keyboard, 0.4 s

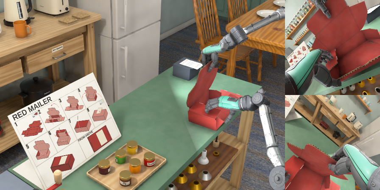R 302 760 1544, -6 100 4, -84 -8 54, 0, tips 15 37 124, 21 49 125, 4 50 125, -12 51 121, -27 50 109. L 343 910 1397, -34 91 21, 77 40 -49, 80, tips 15 1 124, 21 -94 125, 4 -93 125, -12 -89 122, -28 -94 107. Base. Camera 1805, 1 50 86, 100 -1 0

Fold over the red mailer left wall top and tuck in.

R> f1 middle 1 -1 -1 L> a5 f1 w3 x48 thumb 2 -40 -5 index -1 8 1 middle 0 -1 0 ring 0 -4 0 little 0 1 1
